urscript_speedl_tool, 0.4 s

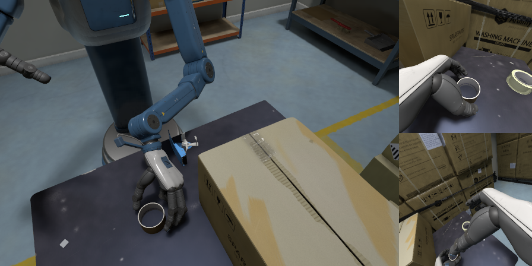R -391 313 388, 73 59 -35, -41 -4 -91, 136, tips 21 -15 175, 30 148 177, 6 149 178, -18 150 173, -40 147 146. L -155 728 328, -31 76 -57, -87 0 49, 103, tips 22 -5 177, 34 -130 178, 9 -129 178, -14 -57 94, -30 -56 85. Camera 1521, -1 74 67, 100 1 0

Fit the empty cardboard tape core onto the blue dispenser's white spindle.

speedl(in_tool([0.000, 0.000, 0.000, 0.00, 0.00, 0.00]), a=5) # right
rq_move(0) # right
set_thumb([0.000, 0.000, 0.000]) # right
set_index([0.000, 0.000, 0.000]) # right
set_middle([0.000, 0.000, 0.000]) # right
set_ring([0.000, 0.000, 0.000]) # right
set_little([0.000, 0.000, 0.000]) # right
speedl(in_tool([-0.002, 0.001, 0.003, 0.00, 0.00, 0.00]), a=5) # left
rq_move(75) # left
set_thumb([0.000, 0.000, -0.002]) # left
set_index([0.000, 0.007, 0.000]) # left
set_middle([0.000, 0.007, 0.000]) # left
set_ring([0.000, 0.000, 0.002]) # left
set_little([0.000, 0.000, 0.002]) # left
